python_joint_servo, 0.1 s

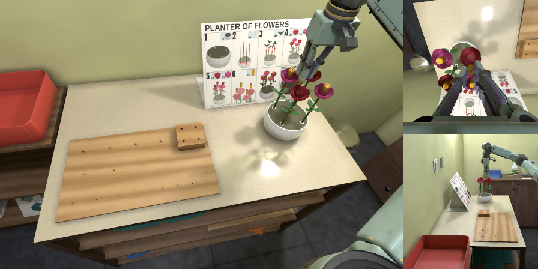R joints 50 109 -70 85 -72 110 -152, 741 -42 275, 0 0 -100, -23 97 0, 13. Torso joints 616. Base. Camera 229 197 629, 59 3 -81, 13 -99 6
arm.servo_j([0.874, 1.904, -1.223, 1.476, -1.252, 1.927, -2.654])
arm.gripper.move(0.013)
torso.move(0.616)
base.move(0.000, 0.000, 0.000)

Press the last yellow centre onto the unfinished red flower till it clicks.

arm.servo_j([0.891, 1.900, -1.217, 1.502, -1.247, 1.925, -2.644])
arm.gripper.move(0.000)
